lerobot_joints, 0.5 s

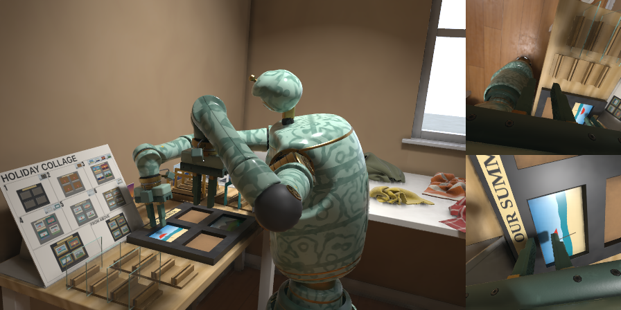R joints 101 -5 -89 64 -118 109 -40, 518 83 43, -21 7 -98, -93 28 22, 26. L joints 157 88 -102 133 -128 157 57, 325 371 236, 1 0 -100, 96 -29 0, 26. Torso joints 183. Base. Camera 151 1371 605, 11 -96 -24, -99 -12 6
{"right_j1.pos": 101.1, "right_j2.pos": -4.5, "right_j3.pos": -88.9, "right_j4.pos": 63.7, "right_j5.pos": -117.9, "right_j6.pos": 109.4, "right_j7.pos": -40.4, "right_grip.pos": 23, "left_j1.pos": 156.7, "left_j2.pos": 88.4, "left_j3.pos": -101.7, "left_j4.pos": 133.4, "left_j5.pos": -128.5, "left_j6.pos": 156.9, "left_j7.pos": 57.3, "left_grip.pos": 23, "t1.pos": 183.0, "forward.pos": 0.0, "left.pos": 0.0, "turn_left.pos": 0.0}

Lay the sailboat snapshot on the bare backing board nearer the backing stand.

{"right_j1.pos": 104.4, "right_j2.pos": 9.6, "right_j3.pos": -87.8, "right_j4.pos": 78.9, "right_j5.pos": -118.2, "right_j6.pos": 112.1, "right_j7.pos": -40.2, "right_grip.pos": 23, "left_j1.pos": 156.9, "left_j2.pos": 88.3, "left_j3.pos": -101.6, "left_j4.pos": 133.3, "left_j5.pos": -128.7, "left_j6.pos": 157.4, "left_j7.pos": 56.9, "left_grip.pos": 23, "t1.pos": 181.6, "forward.pos": 0.0, "left.pos": 0.0, "turn_left.pos": 0.0}
